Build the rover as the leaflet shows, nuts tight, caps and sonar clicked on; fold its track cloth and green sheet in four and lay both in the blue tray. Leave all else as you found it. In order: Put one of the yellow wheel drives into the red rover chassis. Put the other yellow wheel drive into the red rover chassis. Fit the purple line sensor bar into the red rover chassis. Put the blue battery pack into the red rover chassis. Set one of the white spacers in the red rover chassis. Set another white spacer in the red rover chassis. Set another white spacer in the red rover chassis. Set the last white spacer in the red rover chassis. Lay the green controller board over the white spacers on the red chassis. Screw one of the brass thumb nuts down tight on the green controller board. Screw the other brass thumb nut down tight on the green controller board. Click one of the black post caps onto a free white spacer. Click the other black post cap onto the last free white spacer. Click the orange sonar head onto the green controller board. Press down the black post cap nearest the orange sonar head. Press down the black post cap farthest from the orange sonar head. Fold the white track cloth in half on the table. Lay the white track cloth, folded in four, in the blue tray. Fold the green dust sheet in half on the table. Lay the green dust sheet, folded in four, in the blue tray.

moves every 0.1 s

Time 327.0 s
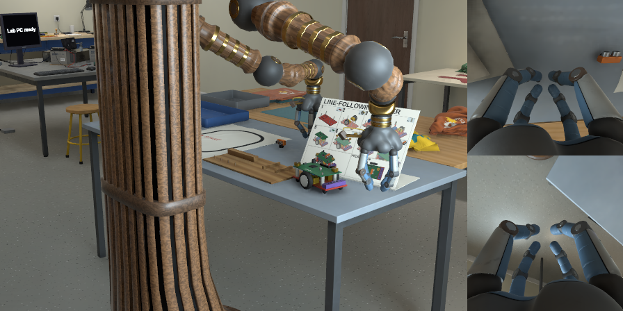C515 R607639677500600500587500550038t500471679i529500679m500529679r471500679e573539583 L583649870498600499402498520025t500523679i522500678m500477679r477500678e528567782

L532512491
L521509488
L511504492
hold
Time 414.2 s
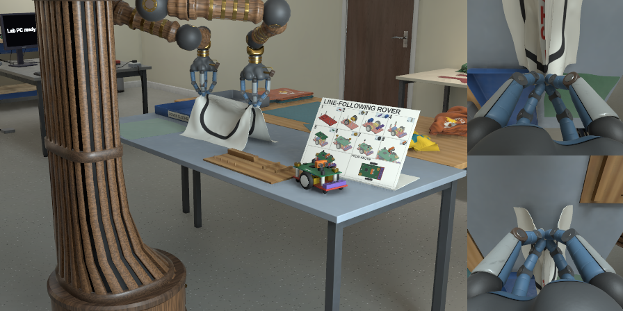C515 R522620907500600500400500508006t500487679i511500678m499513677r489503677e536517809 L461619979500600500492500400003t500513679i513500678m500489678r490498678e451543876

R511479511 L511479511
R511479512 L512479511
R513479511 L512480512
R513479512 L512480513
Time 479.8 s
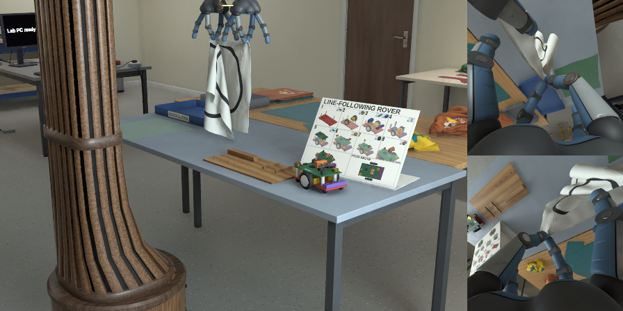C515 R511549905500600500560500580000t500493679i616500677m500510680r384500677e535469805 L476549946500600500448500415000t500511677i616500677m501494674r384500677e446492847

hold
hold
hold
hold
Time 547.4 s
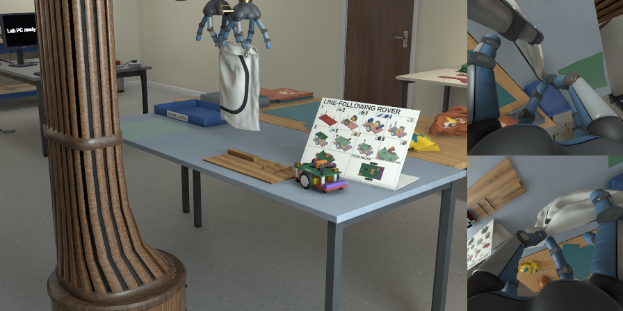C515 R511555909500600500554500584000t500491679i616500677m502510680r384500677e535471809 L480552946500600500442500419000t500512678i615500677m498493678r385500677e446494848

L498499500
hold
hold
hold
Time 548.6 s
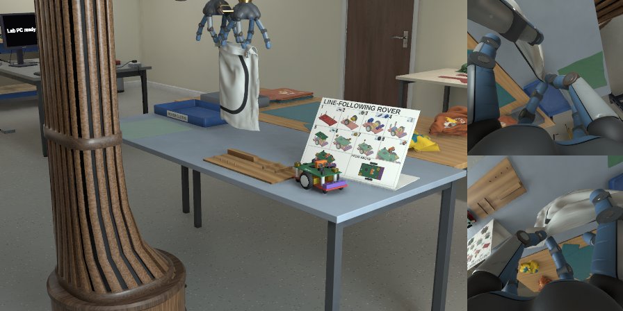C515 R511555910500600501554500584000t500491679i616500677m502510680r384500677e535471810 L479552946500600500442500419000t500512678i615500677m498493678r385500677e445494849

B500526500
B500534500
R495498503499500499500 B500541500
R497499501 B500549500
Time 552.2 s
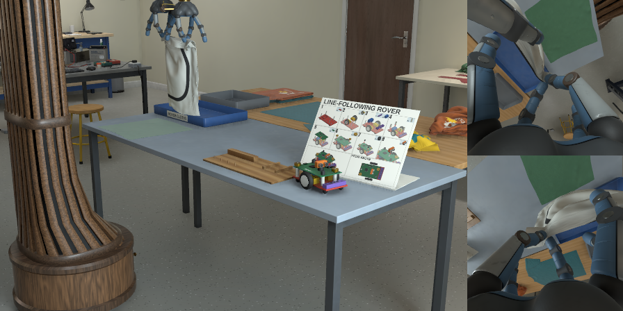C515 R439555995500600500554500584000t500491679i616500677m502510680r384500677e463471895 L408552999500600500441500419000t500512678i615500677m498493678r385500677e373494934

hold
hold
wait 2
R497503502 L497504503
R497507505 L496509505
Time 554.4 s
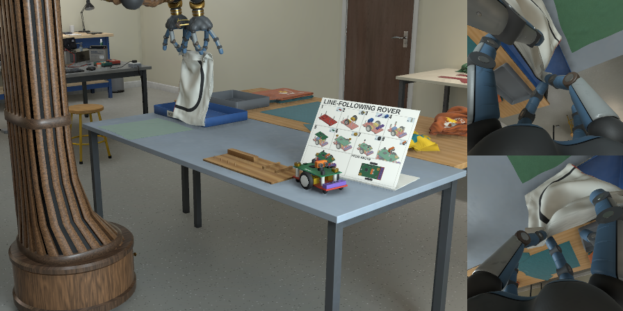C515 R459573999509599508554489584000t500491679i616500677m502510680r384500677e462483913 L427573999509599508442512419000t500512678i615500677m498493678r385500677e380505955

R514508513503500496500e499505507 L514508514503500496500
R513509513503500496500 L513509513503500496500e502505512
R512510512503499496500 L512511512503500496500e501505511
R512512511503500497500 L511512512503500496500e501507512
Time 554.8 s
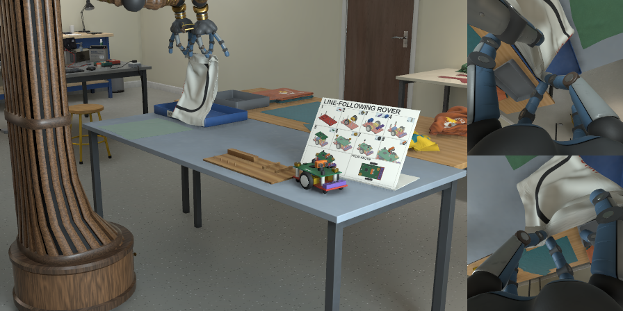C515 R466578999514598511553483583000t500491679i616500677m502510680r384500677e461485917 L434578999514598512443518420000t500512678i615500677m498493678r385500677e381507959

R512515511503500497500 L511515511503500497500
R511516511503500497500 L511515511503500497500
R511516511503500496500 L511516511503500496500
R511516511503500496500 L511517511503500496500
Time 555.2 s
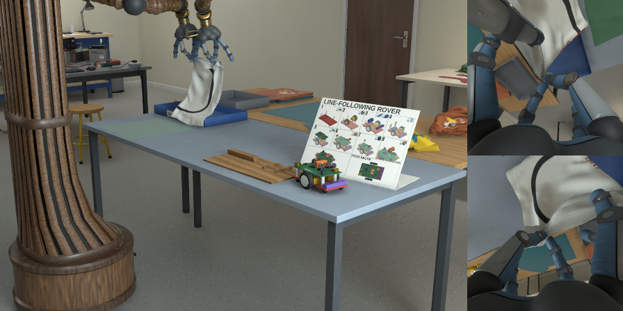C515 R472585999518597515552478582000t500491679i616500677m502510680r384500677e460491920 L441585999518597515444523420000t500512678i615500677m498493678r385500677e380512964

R510517510503500497500 L510518511503500497500
R510517510503500497500 L510517510503501496500
R510517510503500497500e496513510 L510517510e499509515
R511517510503500497500e495512511 L510517510502500497500e500507516
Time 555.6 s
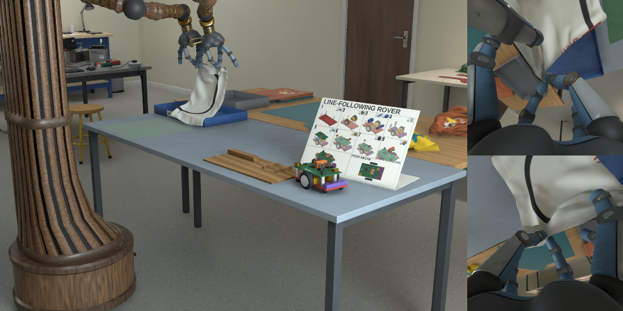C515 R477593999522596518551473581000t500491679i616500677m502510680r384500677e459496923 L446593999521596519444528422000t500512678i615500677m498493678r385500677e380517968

R511516510503500497500 L510516511503500496500
R510516510503500497500 L510516511503500496500
R510516510502500497500 L510516510502500497500
R510516510502500497500 L510516510502500497500
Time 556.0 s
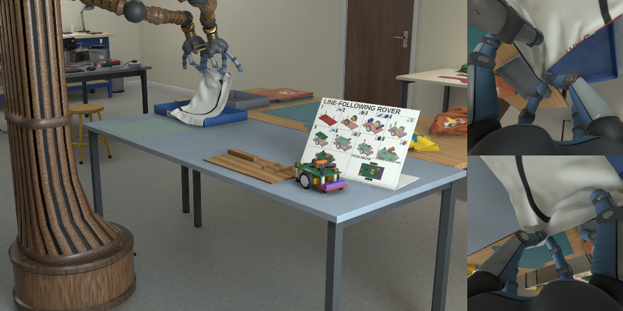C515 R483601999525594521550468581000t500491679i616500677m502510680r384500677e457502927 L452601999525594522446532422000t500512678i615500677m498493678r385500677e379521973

R510517510503500497500 L510517511503500497500
R511517510503500496500e493513513 L510517510503500497500
R510517510 L510517510502500497500
R510516510502500497500 L510517510502500497500e498506521
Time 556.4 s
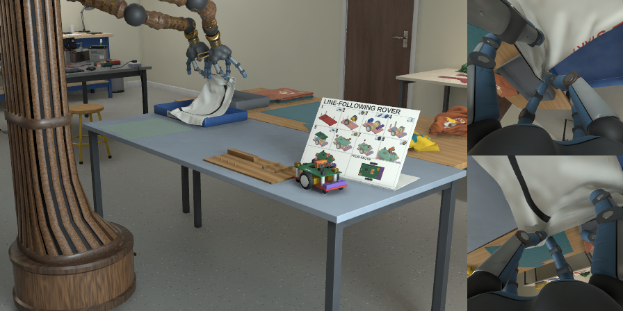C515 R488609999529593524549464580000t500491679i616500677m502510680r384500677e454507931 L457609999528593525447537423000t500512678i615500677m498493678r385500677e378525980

R510516510503500497500 L509517510502500497500
R509516509503500497500 L509516509502500497500
R508515508502500497500 L508515509502500497500
R507514507502500498500 L507513508502500497500
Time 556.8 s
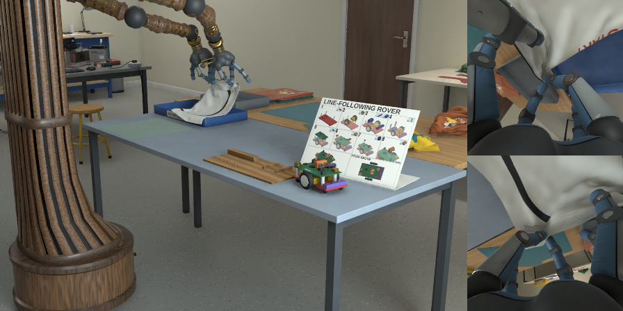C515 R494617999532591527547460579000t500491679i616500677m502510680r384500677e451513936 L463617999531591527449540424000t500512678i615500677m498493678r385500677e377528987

R505510506 L504511506
R503506504501500498500 L503507504501501498500
R501502502 L501502502
hold
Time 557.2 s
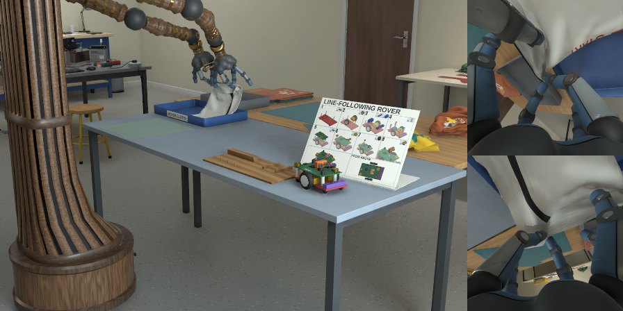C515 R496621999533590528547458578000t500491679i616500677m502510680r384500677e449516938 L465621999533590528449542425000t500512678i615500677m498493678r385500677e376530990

hold
hold
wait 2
R498499500
hold
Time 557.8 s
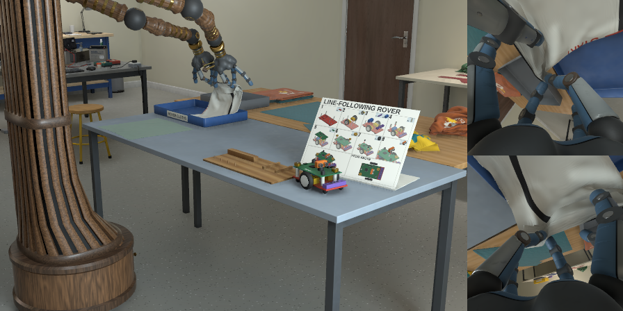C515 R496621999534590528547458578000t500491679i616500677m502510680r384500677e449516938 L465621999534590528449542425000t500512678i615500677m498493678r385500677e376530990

hold
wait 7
R497501498500500501500 L496501499500500501500
R495504497499500501500 L494505498499500501500
R493508495498500502500 L492508496498500502500
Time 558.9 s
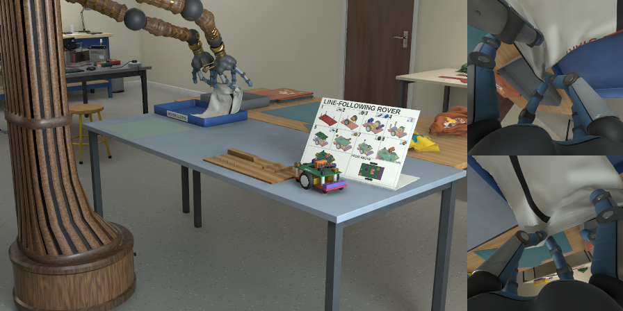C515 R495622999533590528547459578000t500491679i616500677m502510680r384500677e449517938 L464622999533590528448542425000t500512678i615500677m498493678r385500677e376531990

R490511494498500502500e495505507 L490510494498500503500
R489512493497500503500 L489512493498500503500
R488512492497500504500 L488513492497500503500
R487512490497500504500 L487512491496500504500
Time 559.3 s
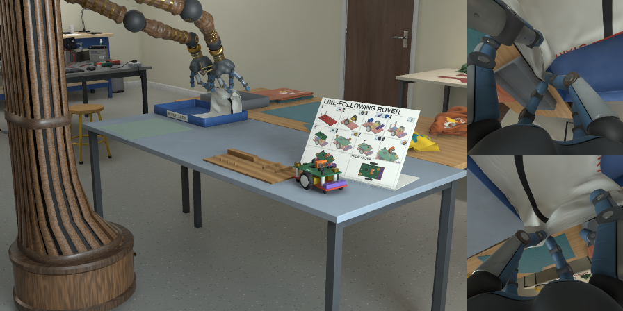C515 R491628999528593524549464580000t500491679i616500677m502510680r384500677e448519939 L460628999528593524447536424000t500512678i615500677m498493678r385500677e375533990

R487512489496500504500 L486511490496500504500e500501510
R487511490496500504500 L486511490496500504500e499500509
R486510490496500504500 L486511490496500505500e498502510
R486510490495500504500 L485511490496500505500e498503510
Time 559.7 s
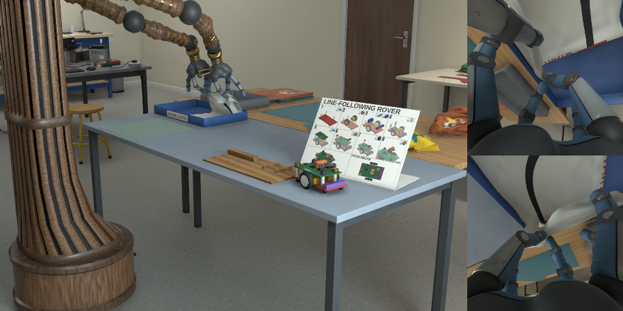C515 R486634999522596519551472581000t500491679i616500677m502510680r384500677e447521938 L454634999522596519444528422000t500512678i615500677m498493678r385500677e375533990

R486511489495500505500 L486510490496500505500
R486511489496500505500 L486510490496500505500
R486511489496500505500 L486511490496500505500
R487510490496500504500 L486512489496500504500
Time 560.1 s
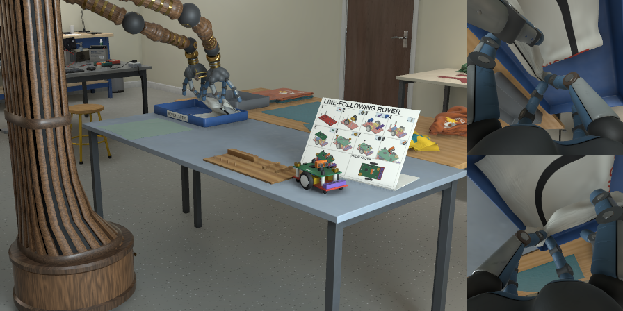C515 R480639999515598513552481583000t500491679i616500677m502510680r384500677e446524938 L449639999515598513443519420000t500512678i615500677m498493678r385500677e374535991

R487511490496500504500 L486512490496500504500
R487512490496500504500 L486512490496500505500
R488511490496500505500 L487511490496500505500
R488511490496500505500e492507510 L487512490496500504500
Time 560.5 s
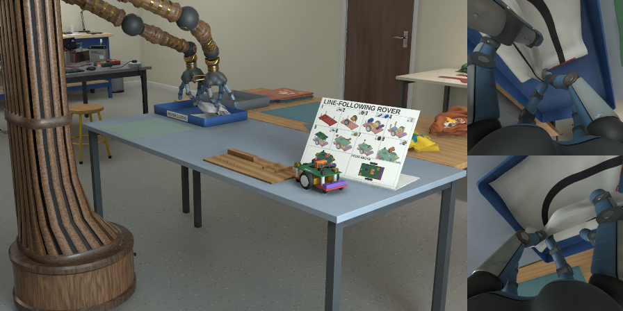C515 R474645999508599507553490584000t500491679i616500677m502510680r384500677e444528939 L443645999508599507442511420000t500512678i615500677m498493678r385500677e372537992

R488512490496500504500 L487512490496500504500
R488512490497500503500 L486512490496500504500
R486512490497500503500 L486511491497500503500e498502510
R488510491497500502500 L487510491498500502500
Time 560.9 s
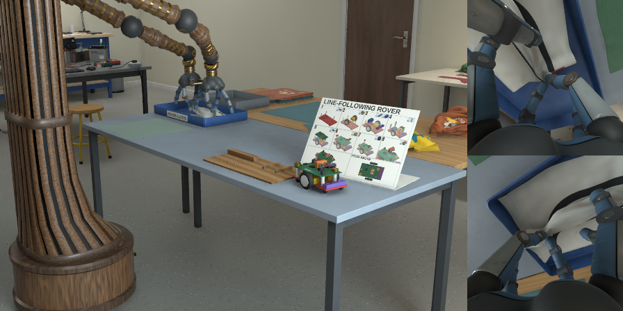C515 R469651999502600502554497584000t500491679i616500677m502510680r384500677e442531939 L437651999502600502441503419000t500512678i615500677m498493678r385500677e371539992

R489508492498500502500 L489508491498500502500
R491507493 L490507493
R494504495 L493505495499500501500
R497501497499500500500
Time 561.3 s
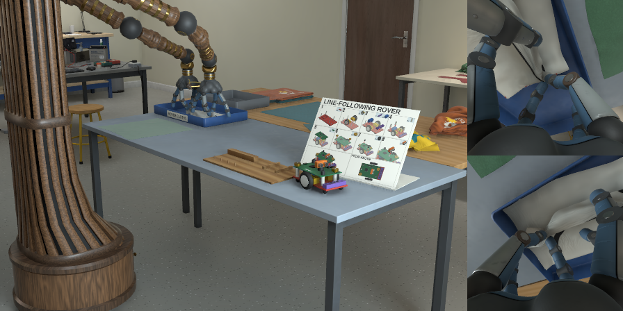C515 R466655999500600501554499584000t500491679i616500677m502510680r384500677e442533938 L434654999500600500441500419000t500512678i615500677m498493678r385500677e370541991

hold
R498499500
hold
hold
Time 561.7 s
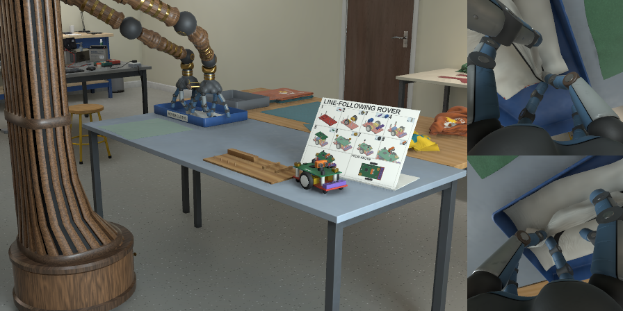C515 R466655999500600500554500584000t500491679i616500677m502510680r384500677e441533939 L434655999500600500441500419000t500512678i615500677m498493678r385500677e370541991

hold
R499498499 L498499499
L498498499
R499498499
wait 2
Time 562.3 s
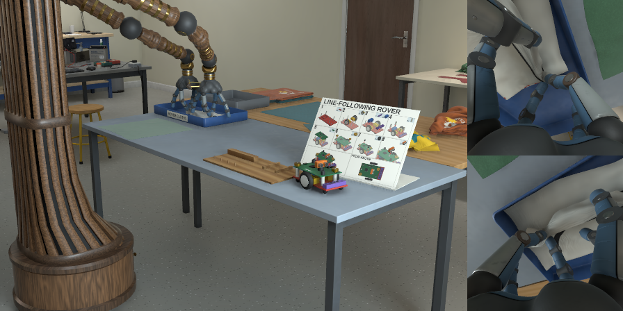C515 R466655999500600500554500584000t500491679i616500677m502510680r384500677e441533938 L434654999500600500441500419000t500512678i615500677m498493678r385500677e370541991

hold
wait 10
R496498497 L497499499
R493498495 L496498498
R491497494 L495498498
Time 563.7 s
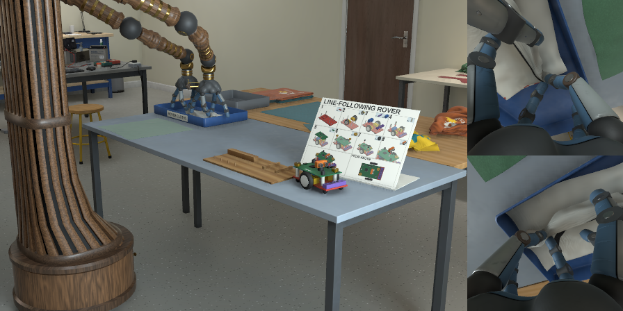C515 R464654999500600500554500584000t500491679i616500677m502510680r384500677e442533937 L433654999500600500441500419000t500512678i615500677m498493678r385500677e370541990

R490497493 L495498499
R491498494 L496498499
R493499495 L497499499
R495501498 L498501500
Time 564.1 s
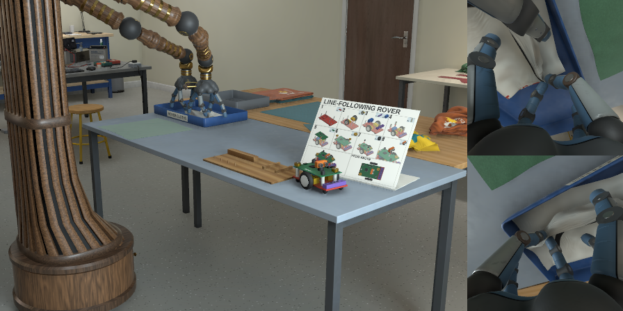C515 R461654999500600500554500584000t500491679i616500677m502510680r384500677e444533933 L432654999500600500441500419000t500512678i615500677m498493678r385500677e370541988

R498503500e496501507 L499503501
R500505502 L500505503
R502507502 L501508503
R501509502 L501508503
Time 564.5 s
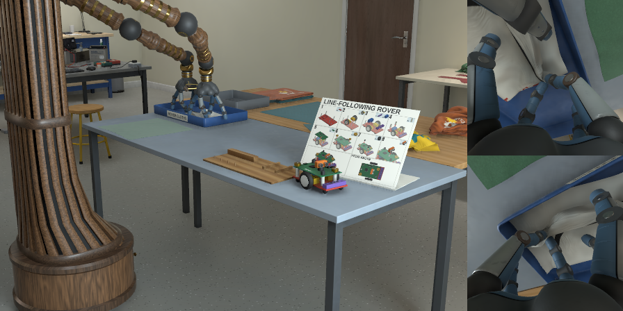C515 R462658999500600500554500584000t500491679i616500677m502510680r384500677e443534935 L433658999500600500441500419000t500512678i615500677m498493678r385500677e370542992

R502508502 L501507502
R501507502 L502507503
R501506502 L502507503
R502505502 L501505503
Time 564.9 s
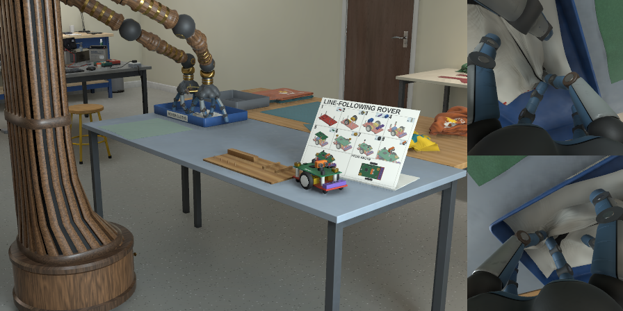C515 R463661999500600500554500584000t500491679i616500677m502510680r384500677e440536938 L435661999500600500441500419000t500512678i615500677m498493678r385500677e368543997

R502505502 L501504502
R501504502 L501503503
R501503501 L500503502
hold
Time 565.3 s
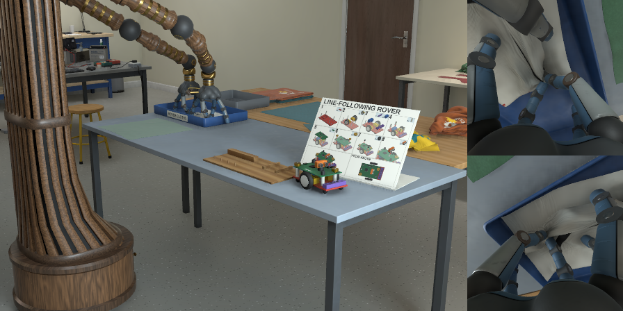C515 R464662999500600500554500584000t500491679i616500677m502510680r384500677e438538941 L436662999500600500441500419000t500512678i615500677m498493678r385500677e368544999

hold
hold
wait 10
R498500498 L497500499
R497500497t500518487i506500498m498472479r495500497 L495500498t500483488i506500497m502524481r494500497
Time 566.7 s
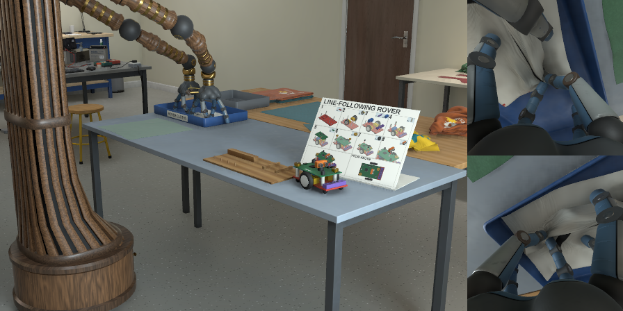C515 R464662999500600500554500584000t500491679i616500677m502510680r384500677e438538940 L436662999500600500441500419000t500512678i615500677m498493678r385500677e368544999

R497500497t500499496i516500492m498494492r483500491 L495500497t500500496i517500491m502501494r481500490
R497500497t500483500i522500487m498513498r477500487 L495500496t500515500i522500487m502480501r472500483
R497500497t500482501i517500489m498518500r479500486 L495500497t500519502i520500487m502476502r479500486
R496499497t500483502i515500489m498521503r487500490 L496499497t500518503i515500489m501476504r487500490
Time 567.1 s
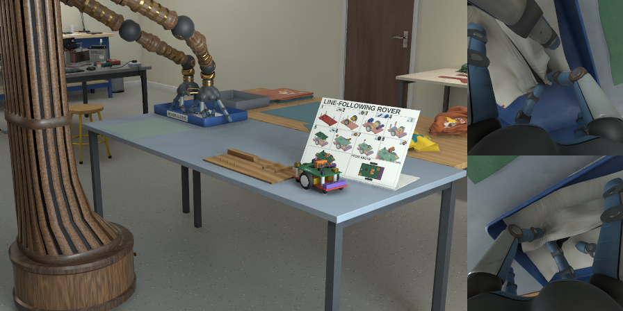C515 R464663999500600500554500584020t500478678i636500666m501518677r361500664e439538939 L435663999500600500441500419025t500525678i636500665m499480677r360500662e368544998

Rt500493500i510500492m499510502r495500496 L497498497t500507501i510500492m501489502
R497498498t500497500m500503501r495500496 L497498497t500501500r497500497
R497499498r495500496 L496499497i502500498
R497499498t500502499m500497499 L496499497m500501500r499500499
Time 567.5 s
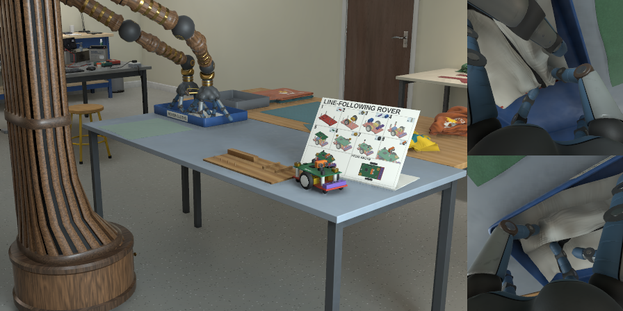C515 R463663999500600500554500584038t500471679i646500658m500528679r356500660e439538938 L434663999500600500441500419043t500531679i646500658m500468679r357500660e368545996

R497499498t500506498i497500502m500493497r501500501 L496499497r497500497
R497498498t500507497i492500507m500492496r507500506 L496499498i502500498r497500497
R497498498t500505498 L496499498r496500496
R498499498t500501500i492500506m500498499r509500507 L497498497
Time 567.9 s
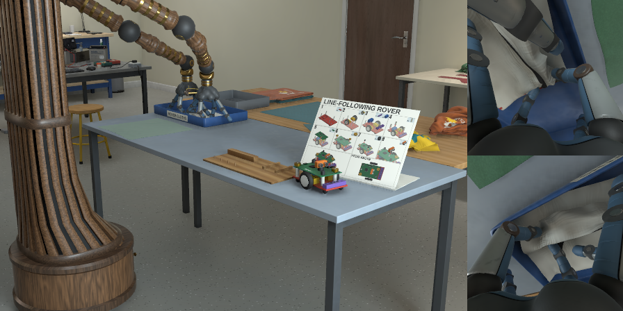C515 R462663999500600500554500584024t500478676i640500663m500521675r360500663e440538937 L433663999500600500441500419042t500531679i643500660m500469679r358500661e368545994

Rt500499501i493500505m500501501r507500505
Ri496500503m500502501r504500503 L497499498
Rt500499501i496500503m500502502r503500502 Le501497508
Rt500498501i499500501m500503501r501500500
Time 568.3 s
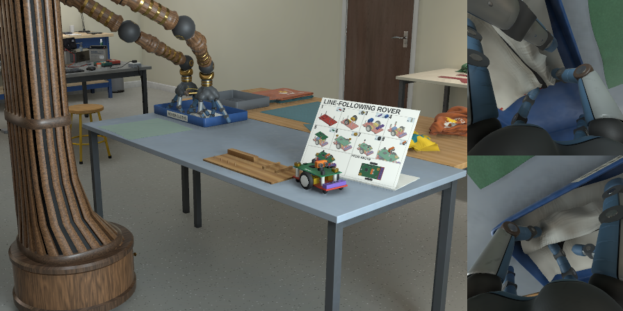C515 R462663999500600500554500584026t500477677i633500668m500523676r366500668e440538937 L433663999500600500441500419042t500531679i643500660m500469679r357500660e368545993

Ri502500498m500503501r498500498
Rt500499501i505500496m500502501
Rt500499501i506500495r495500497 L498498500
R498495500m500501501r495500496 L498495500
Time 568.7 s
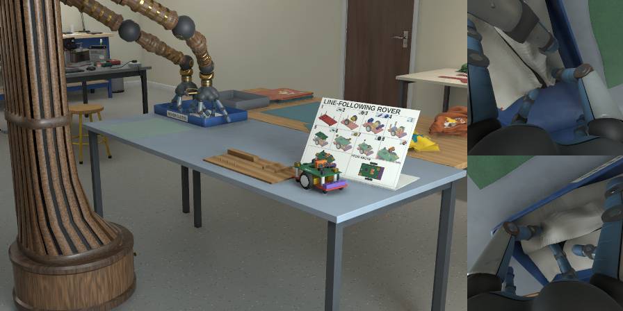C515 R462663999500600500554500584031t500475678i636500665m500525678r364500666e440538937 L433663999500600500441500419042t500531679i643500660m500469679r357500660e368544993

R498490499i504500497r496500497 L499491500
R499485499t500497501i508500493m500502501r495500495e505492500 L499486499
R499482500i507500494r494500495e505490500 L498482500
R499478500t500498500e506489499 L498478500
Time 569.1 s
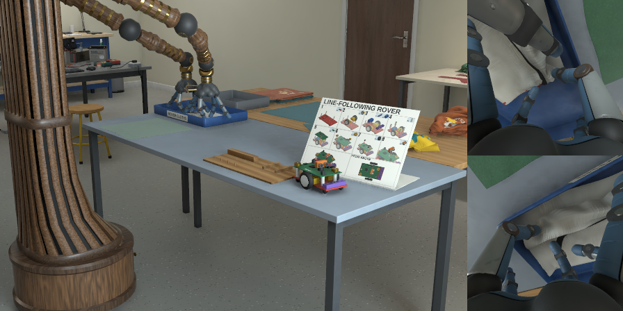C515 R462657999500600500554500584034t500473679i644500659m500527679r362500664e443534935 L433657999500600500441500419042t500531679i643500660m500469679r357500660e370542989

R498476499e507488497 L497475500
R499474498r495500496e508488495 L496475500
R499474497r495500496e507489494 L495475502
R500474496r495500496e508487494 L493474503
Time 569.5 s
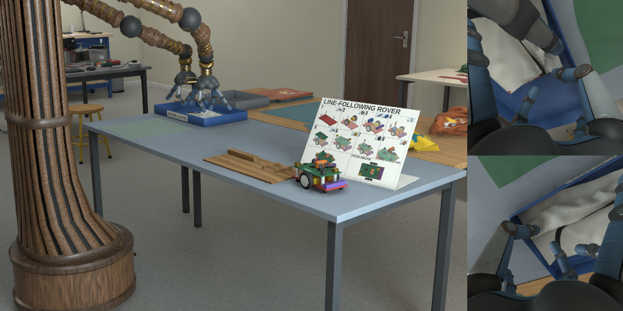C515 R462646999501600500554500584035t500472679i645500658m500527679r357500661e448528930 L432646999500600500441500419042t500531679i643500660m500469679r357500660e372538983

R499474495r497500497 L491474504
R499475493 L490476505
R499478494 L490478504
R500482495r499500499 L491483504
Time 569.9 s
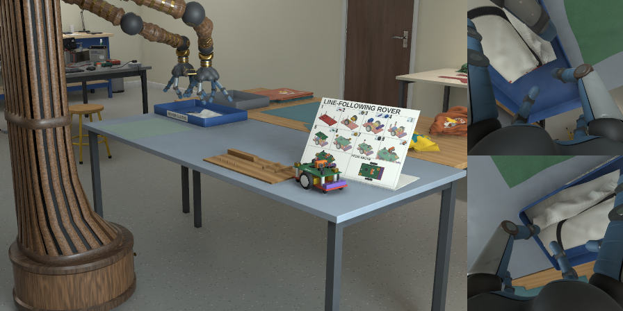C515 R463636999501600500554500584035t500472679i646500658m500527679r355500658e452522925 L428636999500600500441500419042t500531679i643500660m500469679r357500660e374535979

R498487497 L493488503
R499493498 L496493501
R499497499
hold
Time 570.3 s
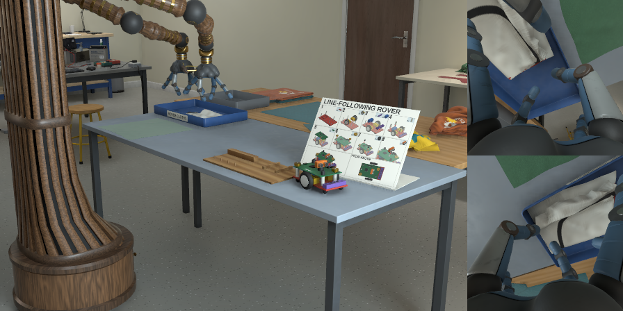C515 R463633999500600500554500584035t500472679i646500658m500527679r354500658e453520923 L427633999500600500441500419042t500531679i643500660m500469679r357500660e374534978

hold
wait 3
R498499501
hold
hold
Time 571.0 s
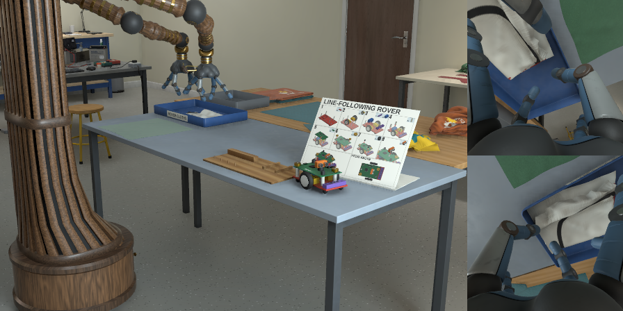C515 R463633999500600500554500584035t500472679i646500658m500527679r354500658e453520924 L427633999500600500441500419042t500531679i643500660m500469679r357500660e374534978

hold
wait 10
Rt500496500m500504500 L494498500500499500500t500496500m500504500r497500497e502497504
R499498500500499500500t500490500m500510500 L489496501500497500500t500497499i502500498m500505498
R499497501500498500500t500486500m500515500 L484494500500496500500t500491496i499500500m500514494r500501500
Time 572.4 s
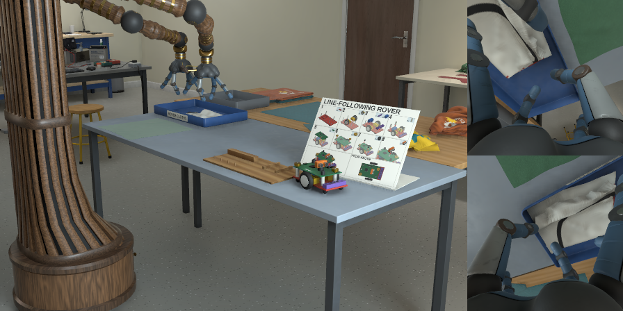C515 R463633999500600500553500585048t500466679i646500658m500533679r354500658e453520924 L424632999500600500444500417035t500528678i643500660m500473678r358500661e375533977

R499496501500498500500t500484500m500517500 L479493500500495500500t500499499i503500497m500503499r496500497
R499496501500498500500t500483500m500518500e499497506 L475493500500494500500t500495498i502500499m500507497r498500498
R499497502500497500500t500483500m500518500 L474493500500494500500t500503502i506500495m500494503r496500496
R500497502500497500500t500483500m500519500 L473493499500493500500t500501500i504500497m500500501r499500499
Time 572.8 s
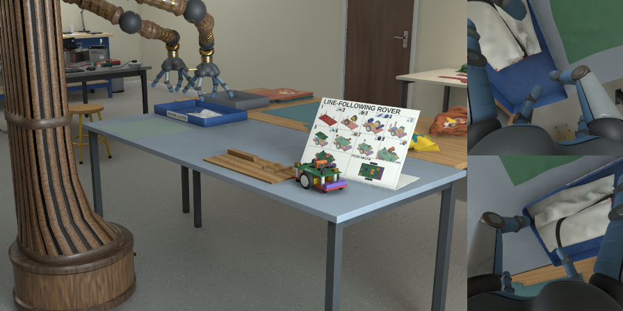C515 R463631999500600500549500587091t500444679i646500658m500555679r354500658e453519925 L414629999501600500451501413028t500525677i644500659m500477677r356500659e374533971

R499498502500497500500t500483500m500519500 L474493498500493501500t500497499i498500501m500506498r505500504
R499498502500497499500t500482500m500519500 L474493498500494501500t500501501i501500499m500499501r499500499e500498495
R499498503500497499500t500482500m500518500 L474494497500494501500t500498500i500500499m500502499r502500502
R500498503500497500500t500485500m500515500 L475495496500493500500t500503502i505500496m500493503r496500497
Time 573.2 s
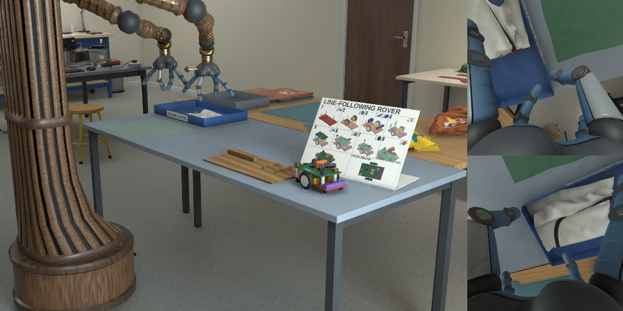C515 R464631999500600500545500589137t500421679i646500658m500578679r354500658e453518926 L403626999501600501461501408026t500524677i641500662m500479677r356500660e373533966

R499499503500497500500 L475496495499493500500i505500496
R499499503500494500500 L476496493499493501500i503500497
R499499504500491500500t500499500 L477496492500493501500i503500497
R499500505501490500500 L478498491500494501500i502500498e499498491
